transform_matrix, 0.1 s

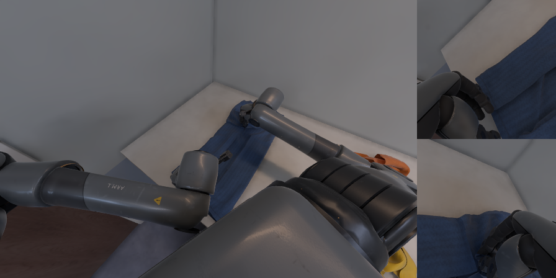R 443 -446 852, -5 1 -100, 94 -34 -5, 0, tips 17 45 120, 24 57 125, 6 57 124, -13 51 121. L 282 -86 883, -24 -7 -97, -92 -28 25, 26, tips 17 -25 124, 25 -68 125, 6 -68 124, -15 -69 121. Base. Head -31 52. Camera 114 -39 1350, 53 -32 -78, -52 -85 0
right matrix: 0.337 0.940 -0.051 0.443 0.941 -0.337 0.011 -0.446 -0.007 -0.052 -0.999 0.852; gripper: 0.000; thumb: 0.017 0.045 0.120; index: 0.024 0.057 0.125; middle: 0.006 0.057 0.124; ring: -0.013 0.051 0.121
left matrix: 0.291 -0.925 -0.244 0.282 -0.957 -0.282 -0.072 -0.086 -0.002 0.254 -0.967 0.883; gripper: 0.026; thumb: 0.017 -0.025 0.124; index: 0.025 -0.068 0.125; middle: 0.006 -0.068 0.124; ring: -0.015 -0.069 0.121
base: 0.000 0.000 0.000
head: -0.548 0.901

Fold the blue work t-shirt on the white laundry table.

right matrix: 0.246 0.965 -0.095 0.434 0.969 -0.245 0.020 -0.445 -0.004 -0.097 -0.995 0.855; thumb: 0.022 0.071 0.106; index: 0.022 0.036 0.115; middle: 0.006 0.045 0.118
left matrix: 0.292 -0.925 -0.244 0.282 -0.957 -0.282 -0.072 -0.087 -0.002 0.254 -0.967 0.883; gripper: 0.027
